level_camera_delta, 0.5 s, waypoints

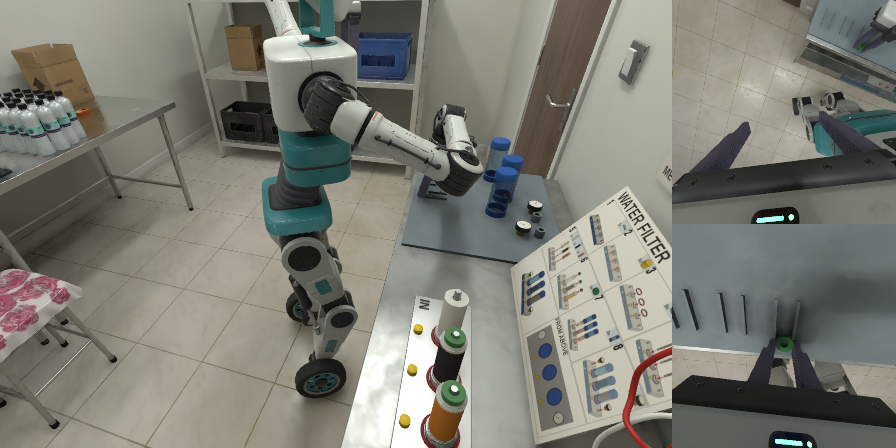R 266 607 997, -20 98 7, -34 0 -94, 30. L 38 257 1310, 0 100 0, 21 0 -98, 128. Base. Camera 633, -2 59 80, 100 3 0

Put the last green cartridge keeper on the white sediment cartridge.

R501430495500500500490 B500500500
